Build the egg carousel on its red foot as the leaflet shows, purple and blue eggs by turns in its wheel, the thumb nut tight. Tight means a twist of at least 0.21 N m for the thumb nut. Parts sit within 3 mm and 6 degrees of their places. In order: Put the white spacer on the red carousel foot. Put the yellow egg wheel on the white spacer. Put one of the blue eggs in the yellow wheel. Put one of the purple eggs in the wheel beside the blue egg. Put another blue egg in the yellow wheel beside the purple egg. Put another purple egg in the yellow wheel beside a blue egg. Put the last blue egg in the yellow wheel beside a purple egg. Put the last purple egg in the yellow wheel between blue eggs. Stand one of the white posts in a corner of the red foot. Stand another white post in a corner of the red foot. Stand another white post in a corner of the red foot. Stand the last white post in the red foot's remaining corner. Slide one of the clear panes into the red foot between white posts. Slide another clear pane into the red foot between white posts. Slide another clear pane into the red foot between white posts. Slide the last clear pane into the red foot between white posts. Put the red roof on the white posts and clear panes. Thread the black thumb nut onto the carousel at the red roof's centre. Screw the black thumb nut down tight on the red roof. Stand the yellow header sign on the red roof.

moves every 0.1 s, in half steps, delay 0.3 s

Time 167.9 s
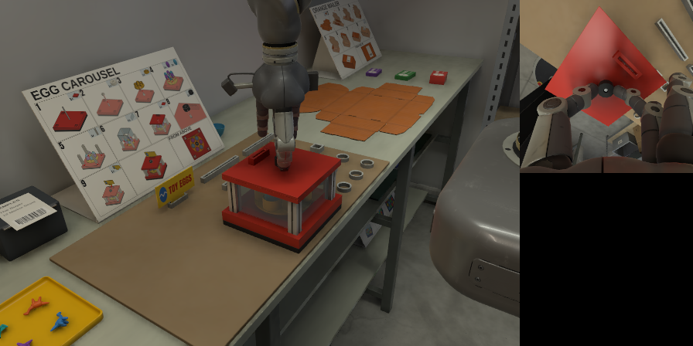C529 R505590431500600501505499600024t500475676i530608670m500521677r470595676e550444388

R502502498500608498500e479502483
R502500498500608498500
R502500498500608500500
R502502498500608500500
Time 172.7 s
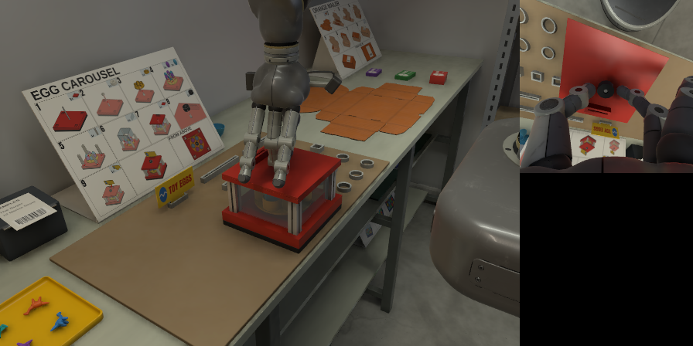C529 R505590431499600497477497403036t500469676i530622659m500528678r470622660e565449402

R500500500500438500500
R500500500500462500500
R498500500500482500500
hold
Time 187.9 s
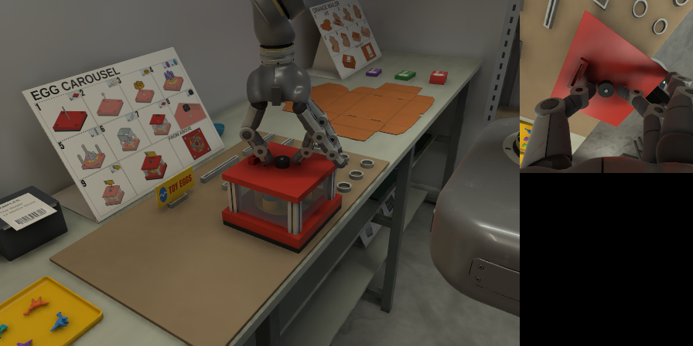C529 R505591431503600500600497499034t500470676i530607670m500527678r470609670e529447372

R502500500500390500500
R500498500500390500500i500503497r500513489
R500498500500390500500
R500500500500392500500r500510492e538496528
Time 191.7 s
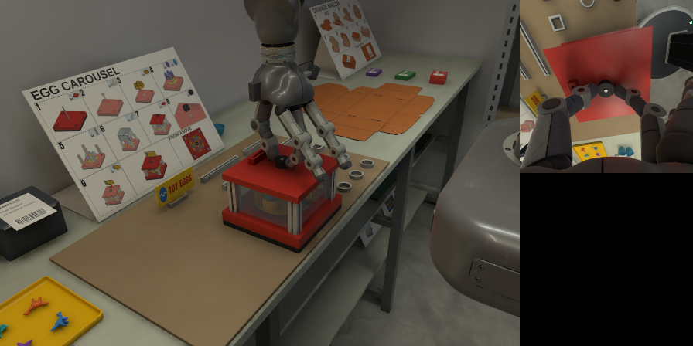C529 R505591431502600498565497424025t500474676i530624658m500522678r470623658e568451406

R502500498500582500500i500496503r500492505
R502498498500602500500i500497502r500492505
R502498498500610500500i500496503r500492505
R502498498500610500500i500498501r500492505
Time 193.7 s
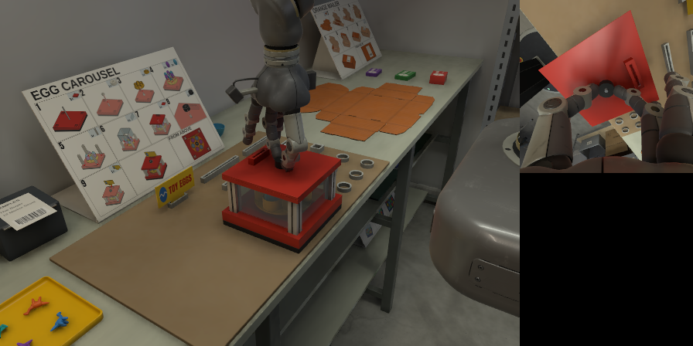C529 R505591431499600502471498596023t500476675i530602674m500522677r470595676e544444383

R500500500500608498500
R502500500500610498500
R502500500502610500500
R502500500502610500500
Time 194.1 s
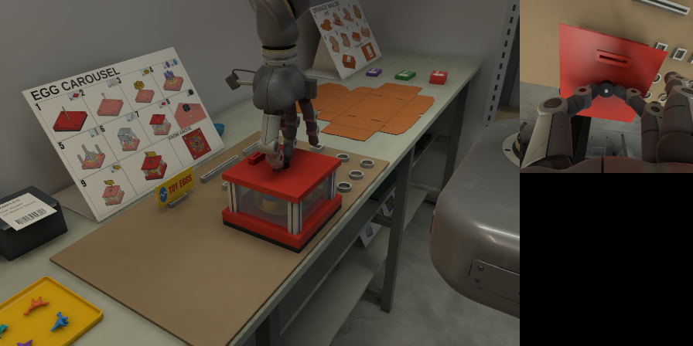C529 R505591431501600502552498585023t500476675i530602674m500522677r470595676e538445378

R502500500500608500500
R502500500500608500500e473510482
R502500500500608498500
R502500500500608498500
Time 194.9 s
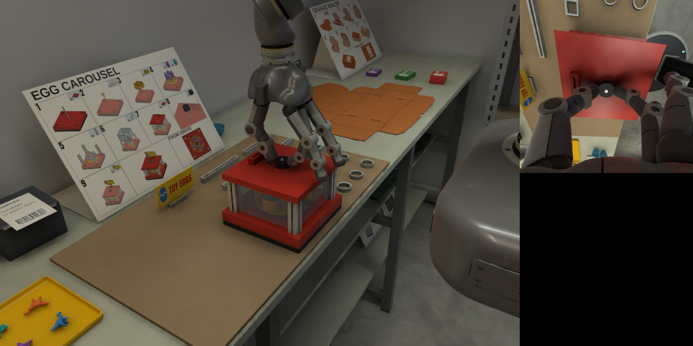C529 R505591431502600498579497438023t500476675i530602674m500522677r470595676e524449368

R504500500500520498500
R504500500500506498500
hold
hold
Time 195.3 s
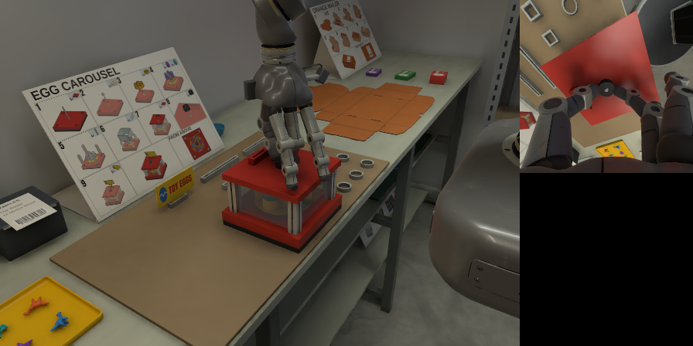C529 R504591431500600498540498408023t500476675i530602674m500522677r470595676e520452365

Rt500512496i500499500m500482493
Rt500501500i500499500m500499500
Rt500498500i500501500m500501500
Rt500497500m500502500
Rt500497500m500503500
Rt500495500i500506496m500505500r500509496
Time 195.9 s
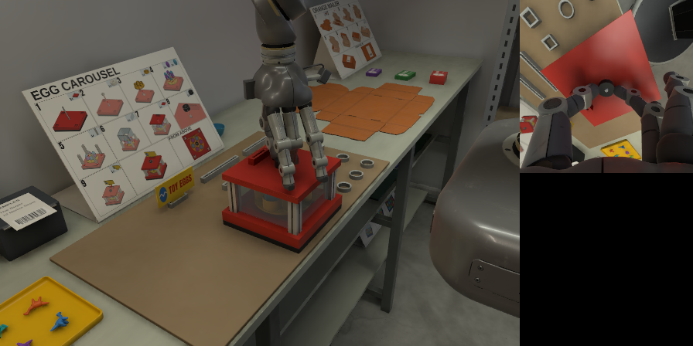C529 R504591431501600498537498407025t500475676i530601674m500523678r470595676e519452364

Rt500495500i500513491m500505500r500517491
Rt500494500r500517490
Rt500495500i500511491r500516489
Ri500511491r500514489
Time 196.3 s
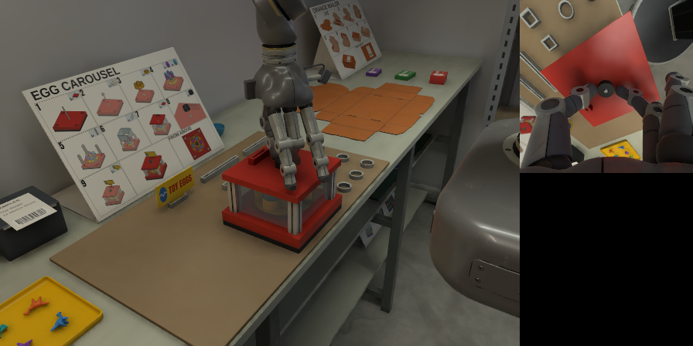C529 R505591431501600498537497407033t500471676i530605672m500527678r470600674e519452364

R500494500r500511492
R500482500i500506495
R500476500t500501500r500503498
R500478500t500502500
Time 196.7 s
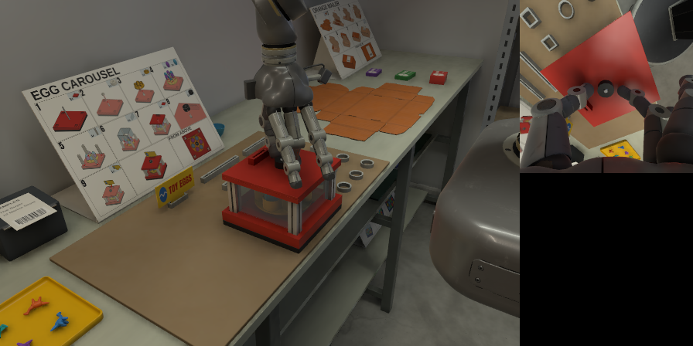C529 R505591431501600498537497407040t500466676i530620660m500529678r470620661e519452364

R500486500
Rt500502500
hold
Rr500501499
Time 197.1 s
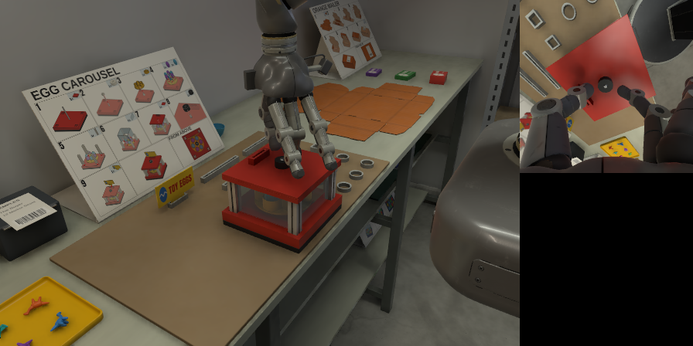C529 R505587431501600498537497407040t500467676i530624657m500529678r470624657e521450362

hold
Rt500497501i500499501m500503501r500499500
Rt500483506i500491508m500517505r500493506
Rt500461506i500479515m500536505r500485511
Rt500447500i500471518m500551499r500476514
Rt500456495i500476513r500481511
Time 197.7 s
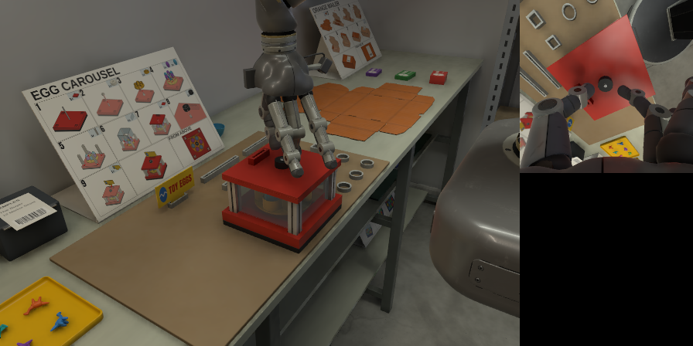C529 R505586431501600498537497407042t500467676i530624658m500531679r470621660e521450362

Ri500486507m500523495
Rm500512497r500493503
Rt500494498i500497501r500494502
hold
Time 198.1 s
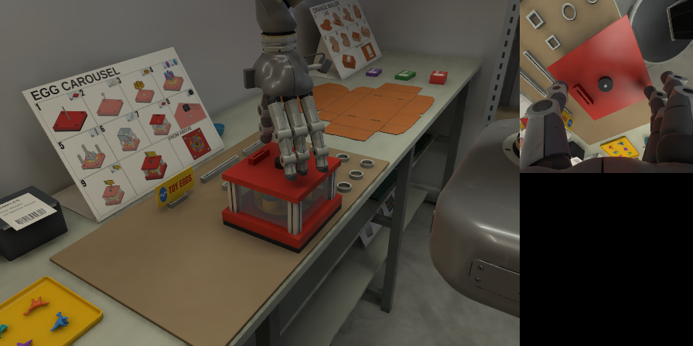C529 R505586431501600498537497407143t500416679i530595676m500582680r470597676e521450362

R498492502500492500500t500506499i500491500m500491500r500490500
R492480502500478502500t500511500i500488500m500488500r500488500
R480476505500460502500t500511499i500489499m500489499r500489499e523484509
R465482510500442502500t500509499i500490499m500490499r500490499
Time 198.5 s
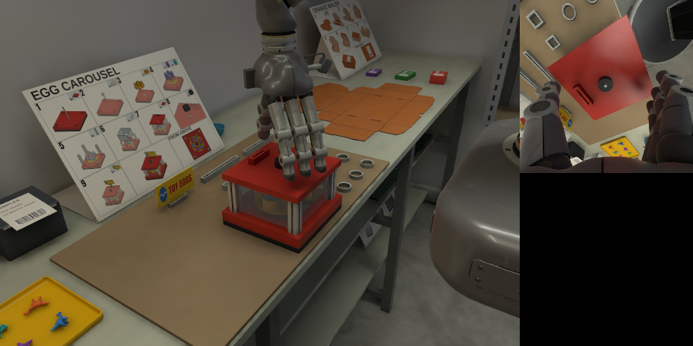C529 R505586431501600498538497408152t500408676i530590678m500590678r470590678e521450362

R453492515502432502500t500507500i500489500m500489500r500489500
R451498515502430504500t500507500i500488500m500488500r500488500
R453502513502430504500t500507500i500487500m500488500r500488500
R455502515502430504500t500507500i500488500m500488500r500488500
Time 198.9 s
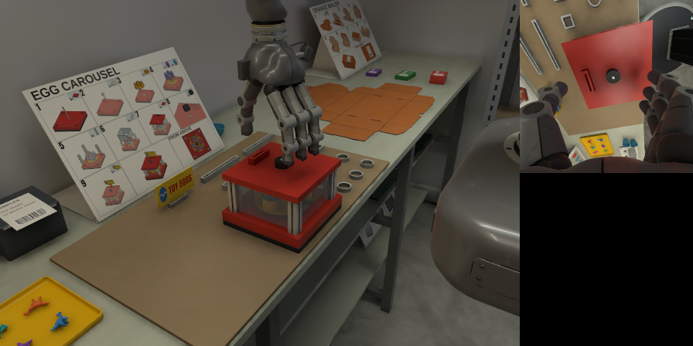C529 R499582432500600498568498427129t500422676i530574678m500574678r470574678e525447364

R455502515502428502500t500508499i500488500m500488500r500488500
R457502513502428502500t500509499i500488500m500488500r500488500
R459504511502430504500t500510500i500488500m500488500r500488500
R461504510502430504500t500510500i500488500m500488500r500488500
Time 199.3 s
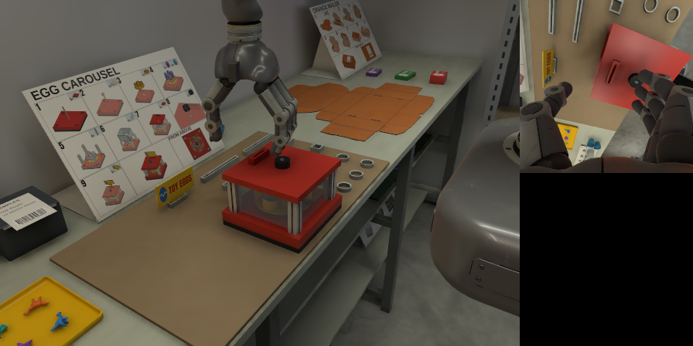C529 R488582436499600500596501473106t500430676i530559678m500559678r470559678e525449369

R461502512504428502500t500511500i500488500m500488500r500488500
R461502512504428502500t500511500i500488500m500488500r500488500
R461502512504430502500t500510500i500488500m500488500r500488500
R461502512504430502500t500512500i500488500m500488500r500488500
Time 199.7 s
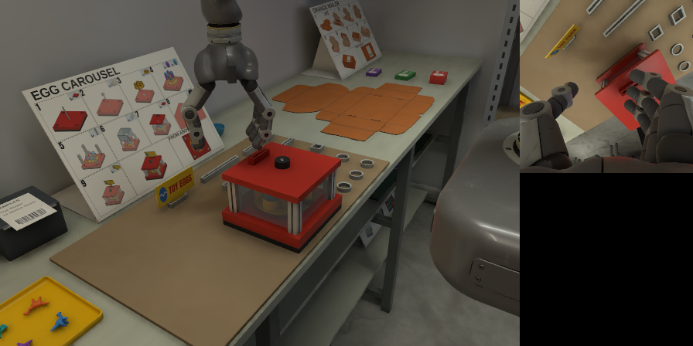C529 R479583438498600500596502528081t500440676i530544678m500544678r470544678e524451374

R461504512504430502500t500512500i500488500m500488500r500488500
R461506512504428502500t500512500i500488500m500488500r500488500
R461508510504428502500t500512500i500495500m500495500r500495500
R461512510506430500500t500512500i500495500m500495500r500495500
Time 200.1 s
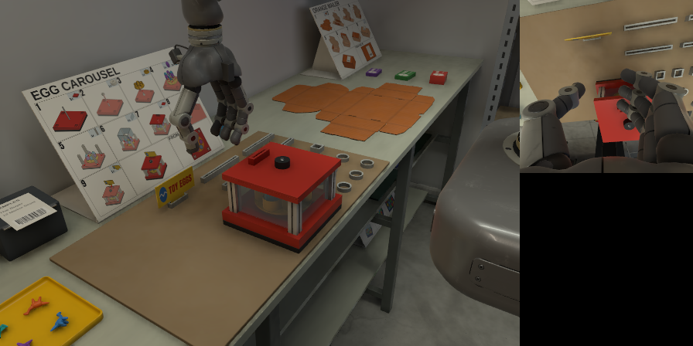C529 R470584441496600502567501575054t500453676i530530678m500530678r470530678e523454379

R461514512506430500500t500512500
R461516510506428500500t500513500i500498500
R461520512506428500500t500503499i500498499m500498499r500497499
R463524512506430500500t500508497i500495498m500495498r500495498
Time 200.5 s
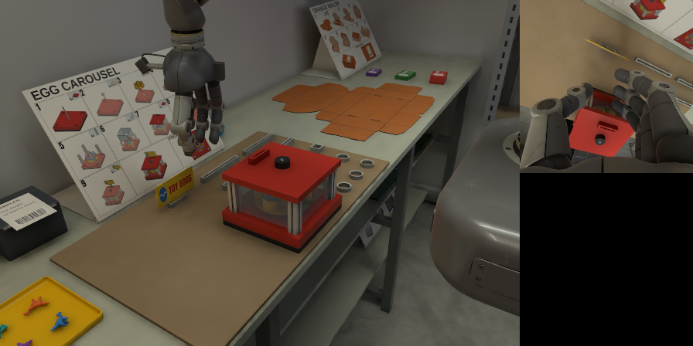C529 R461586444495600503518498598031t500467676i530521678m500521678r470521678e522458385

R465532510506430500500t500502500i500499500m500499500r500499500
R471538510506430500500t500508499i500498500m500498500r500498500
R478542507506434500500t500511497i500496499m500496499r500496499
R486540505506444500500t500501501i500502501m500502501r500502501
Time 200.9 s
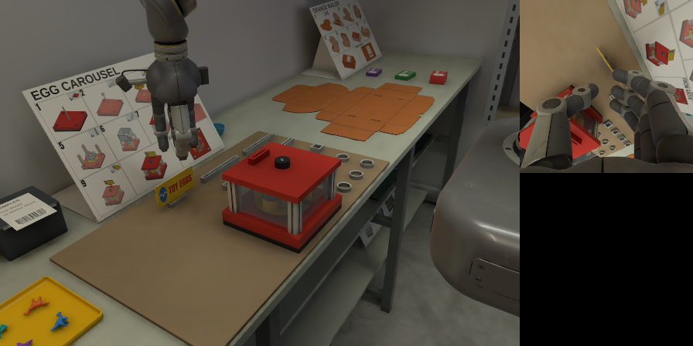C529 R453591446494600505463494593018t500476675i530517677m500517677r470517677e520464391

R492534502504458502500
R498524500502472502500i500504501m500504501r500504501
R500516500502482500500
hold
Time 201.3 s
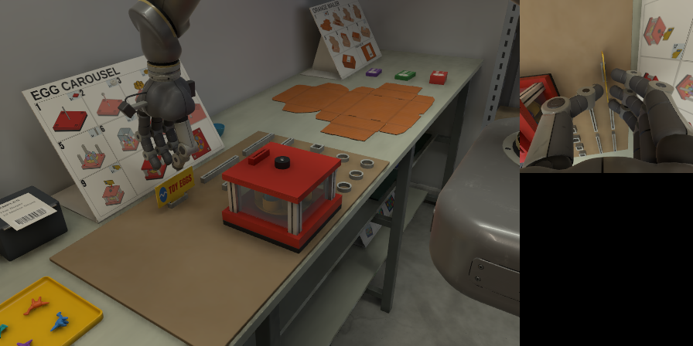C529 R448600448493600505425491566012t500482674i530517677m500517677r470517678e518471398

Rt500499500
hold
hold
R502516500
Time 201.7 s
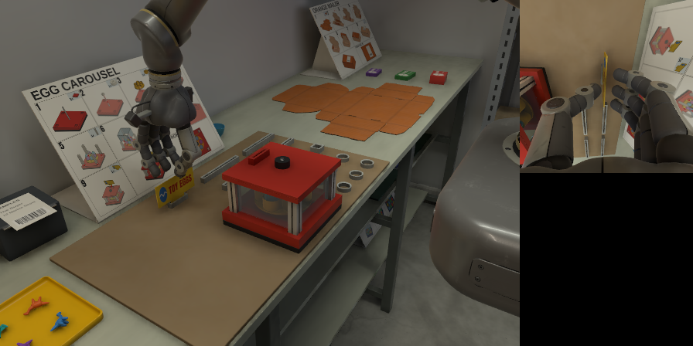C529 R448603448492600506418490557017t500479676i530519678m500519678r470519678e518473400

R502532500
R500536500
R500526500
R500512500
hold
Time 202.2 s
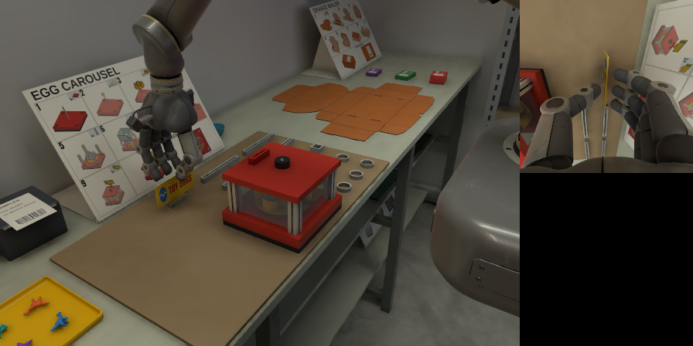C529 R448606448492600506419490557018t500478676i530519678m500520678r470519678e517475400

hold
Rt500504500i500496500m500496500r500496500
Rt500505500i500495500m500495500r500495500
Ri500495500m500495500r500495500
Rt500505500i500495500m500495500r500495500
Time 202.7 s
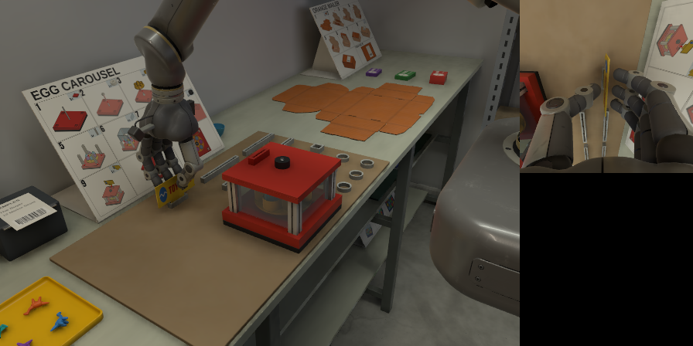C529 R448609448492600506419490557018t500478676i530519678m500520678r470519678e516477401

Rt500505500i500495500m500495500r500495500
Rt500505500i500495500m500495500r500495500
Rt500505500i500495500m500495500r500495500
Rt500505500i500496500m500495500r500496500
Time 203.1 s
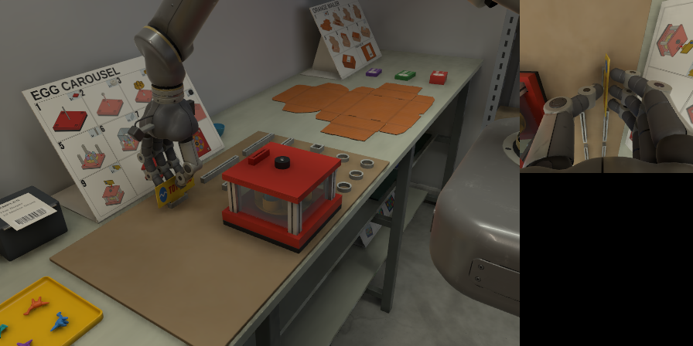C529 R448609448492600506419490557008t500483676i530514678m500514678r470514678e516477401

Rt500504498i500498499m500498499r500498499
Rt500509495i500496497m500496497r500496497
R500498500t500514492i500493496m500494496r500493496
R502476500t500513494
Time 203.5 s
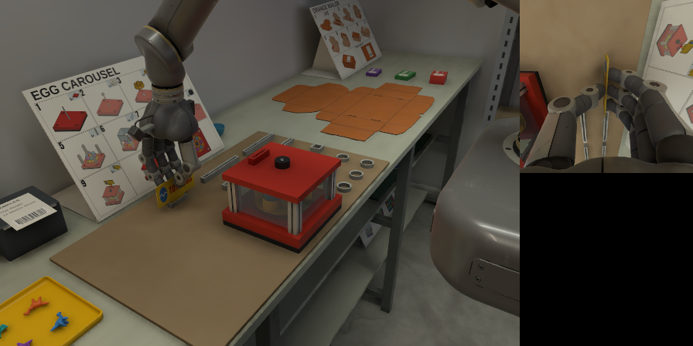C529 R448609448492600506419490557000t500487676i530509679m500509679r470509679e516477401

R510450497m500493497
R534436492
R557432488e555434485
R575436487
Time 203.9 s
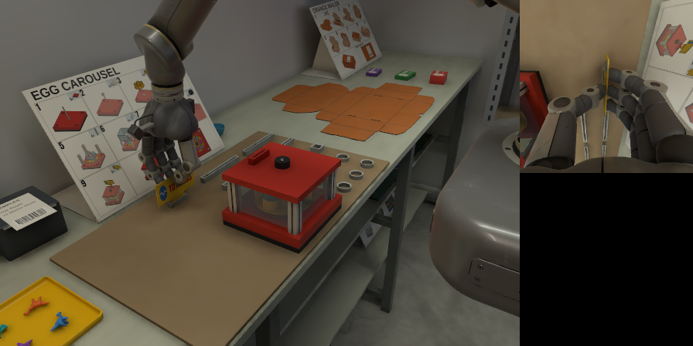C529 R448608448492600506419490557000t500489675i530509677m500509677r470509678e517475401

R581440485
R581444483
R583444483
R585444485
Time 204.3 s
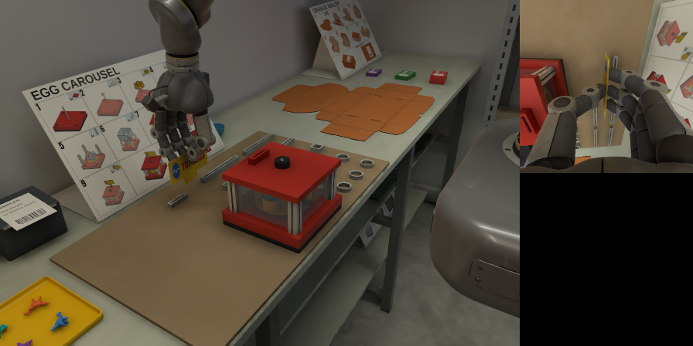C529 R460593446491599506419489557000t500489675i530509677m500509677r470509678e527462397

R583444483
R577450483
R569460486
R550486491
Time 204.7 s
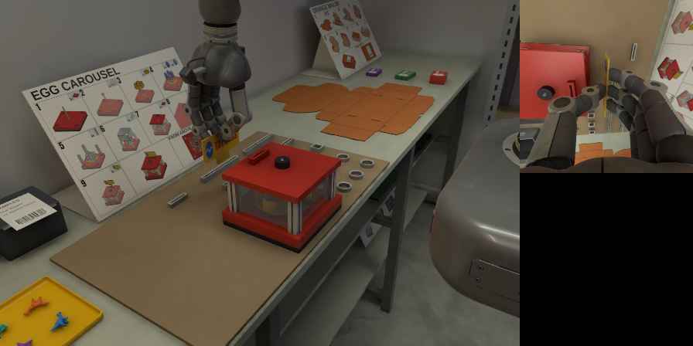C529 R478581442491599506419489557000t500489675i530509677m500509677r470509678e542448389

R528510494
R512514499
hold
R502500500500500498500
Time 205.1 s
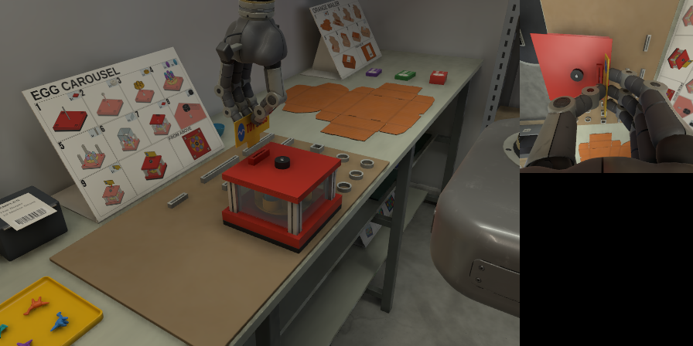C529 R492573439491599506419489557000t500489675i530509677m500509677r470509678e552441382

hold
hold
R500508498
R500516498500502502500
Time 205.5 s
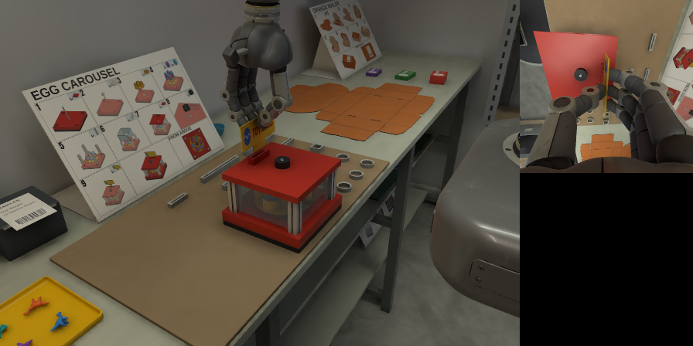C529 R494575439492600506419490557000t500489675i530509677m500509677r470509678e552441382

R500520498
R500520500
R500518500
R500514500
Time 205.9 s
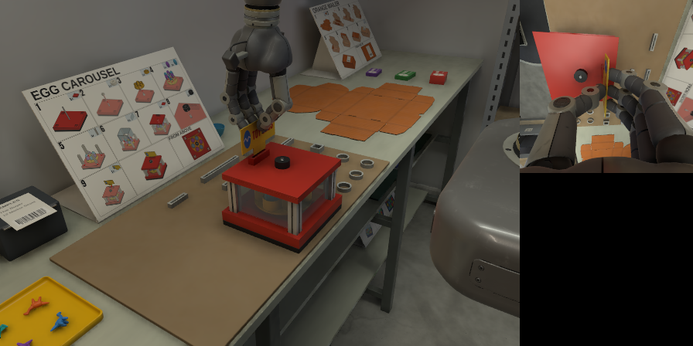C529 R494576438492600506419490558000t500489675i530509677m500509677r470509678e552441383

R500508500
hold
hold
Rt500506497i500496499m500497499r500496499
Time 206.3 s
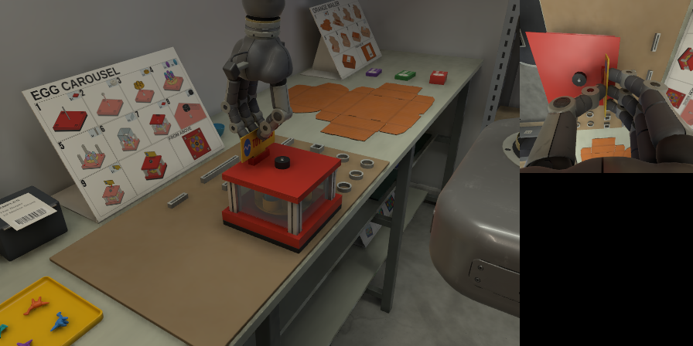C529 R494580438492600506419490558000t500489675i530509677m500509677r470509678e550443385

Rt500499500i500499500m500499500r500499500
Rt500498500i500502500m500502500r500502500
Rt500498500i500503500m500503500r500503500
Rt500497500i500504500m500504500r500504500
Rt500492500i500508500m500508500r500508500
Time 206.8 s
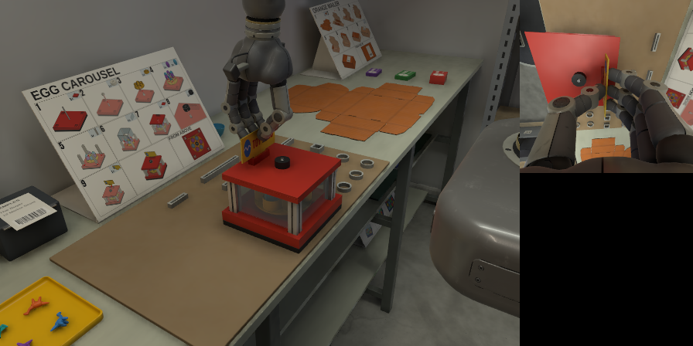C529 R494581438492599506419490558000t500487675i530509678m500509678r470509678e550443385

Rt500484500i500516500m500516500r500516500
Rt500479500i500518500m500521500r500518500
Ri500517500r500517500
Rt500489500
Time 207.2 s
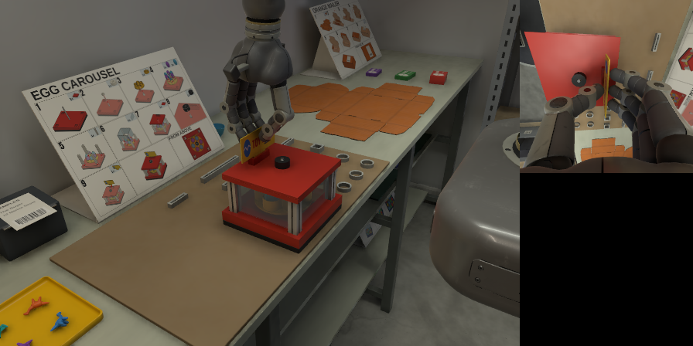C529 R494581438492599506419490558011t500482675i530516678m500516678r470516678e550443385

hold
hold
R500488500
R500468500
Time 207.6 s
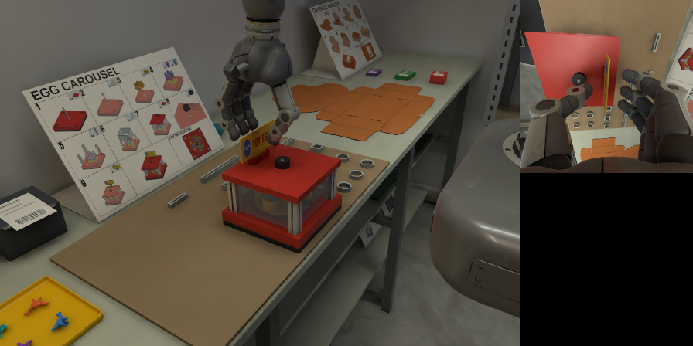C529 R494581438492599506419490558047t500464676i530534678m500534678r470534678e550443385

R504448498
R510436493
R521430485
R538430474
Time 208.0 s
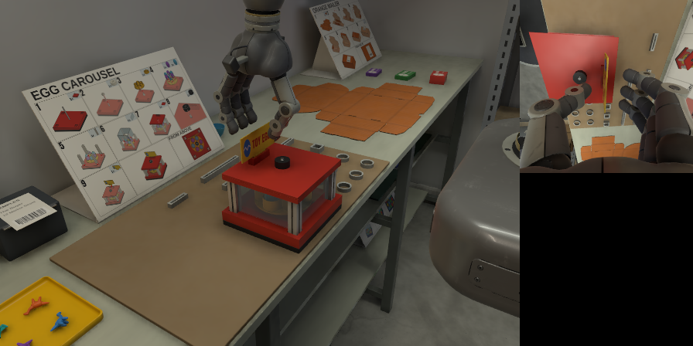C529 R494576438492599506419490558049t500462676i530535678m500535678r470535678e551442384

R548434467
R548440465
R538452472
R527466480
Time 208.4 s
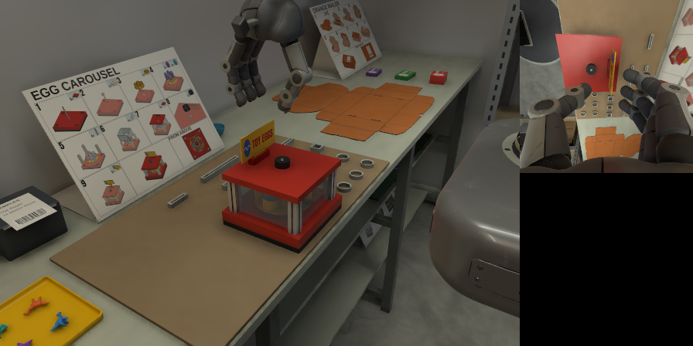C529 R500561434491599506419489558050t500462676i530535678m500535678r470535678e559436373

R517480489
hold
hold
hold
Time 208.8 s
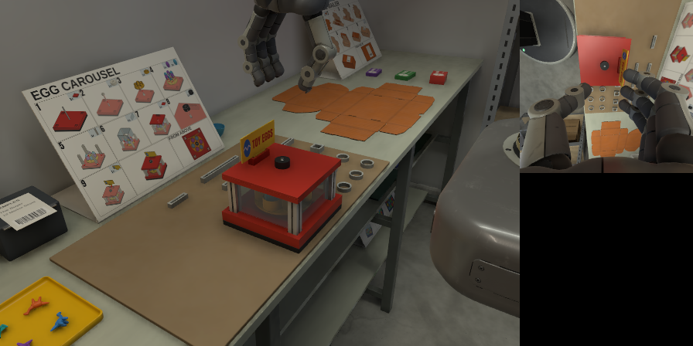C529 R508551428491599506419489558050t500462676i530535678m500535678r470535678e568431360

hold
hold
hold
hold
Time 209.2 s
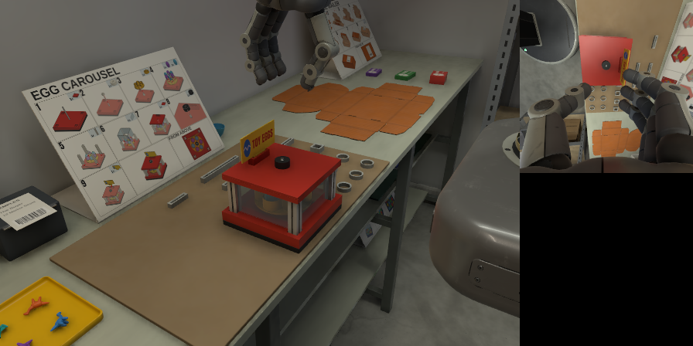C529 R508551428492599506419490558050t500462676i530535678m500535678r470535678e568431359

hold
hold
hold
hold
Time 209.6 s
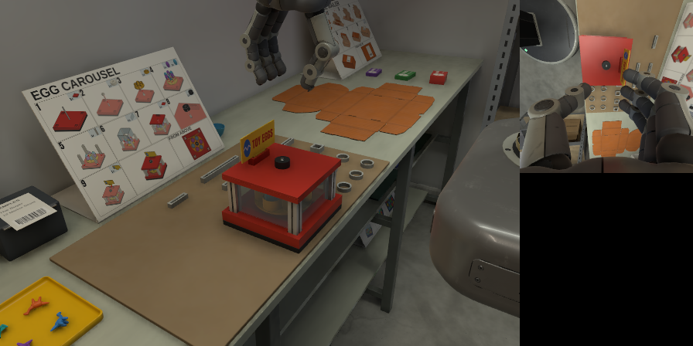C529 R508551428492599506419490558050t500462676i530535678m500535678r470535678e568431359

hold
hold
hold
hold
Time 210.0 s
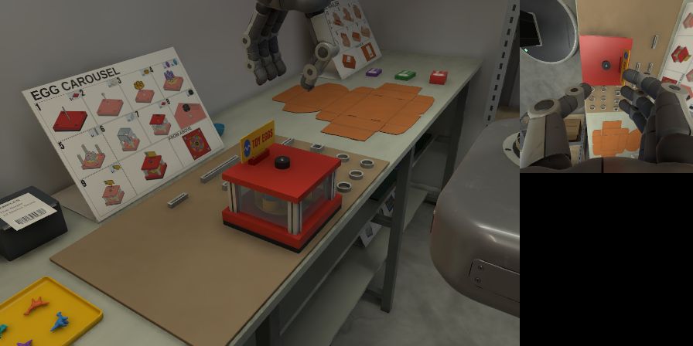C529 R508551428492599506419490558050t500462676i530535678m500535678r470535678e568431359

done
